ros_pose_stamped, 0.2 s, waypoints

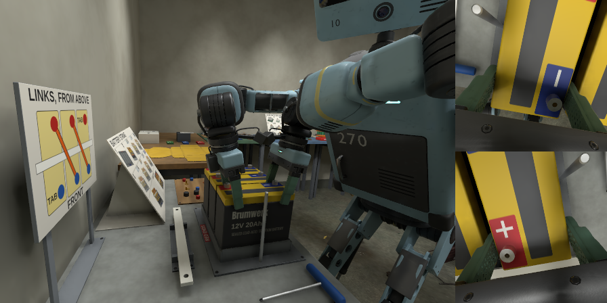R 515 -67 150, -23 0 -97, 16 99 -4, 77. L 396 -47 151, 20 -7 -98, -16 -99 4, 77. Base. Camera 751 364 352, -44 -88 -19, -90 44 5
right_pose: {position: {x: 0.5149, y: -0.0667, z: 0.1504}, orientation: {x: -0.084, y: -0.990, z: 0.011, w: 0.114}}
right_gripper: {position: 0.0769}
left_pose: {position: {x: 0.3965, y: -0.0468, z: 0.1506}, orientation: {x: 0.991, y: -0.080, z: 0.101, w: 0.030}}
left_gripper: {position: 0.0769}
base: {forward: 0.0000, left: 0.0000, turn_left: 0.000}

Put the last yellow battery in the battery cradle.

right_pose: {position: {x: 0.5130, y: -0.0659, z: 0.1535}, orientation: {x: -0.083, y: -0.990, z: 0.013, w: 0.112}}
right_gripper: {position: 0.0669}
left_pose: {position: {x: 0.3937, y: -0.0457, z: 0.1536}, orientation: {x: 0.991, y: -0.081, z: 0.098, w: 0.028}}
left_gripper: {position: 0.0669}
base: {forward: 0.0003, left: 0.0005, turn_left: 0.001}
